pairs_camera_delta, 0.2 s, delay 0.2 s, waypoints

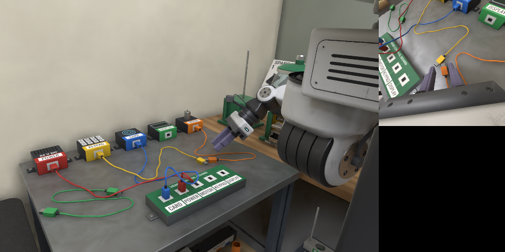R 91 61 877, -72 67 18, -11 -36 93, 32. Base. Camera 1286, 3 -93 -36

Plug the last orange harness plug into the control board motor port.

position x=+0 y=+6 z=+2 rotation rx=+0.1 ry=+0.5 rz=+0.2 | base forward=+0 left=+0 turn_left=+0.0
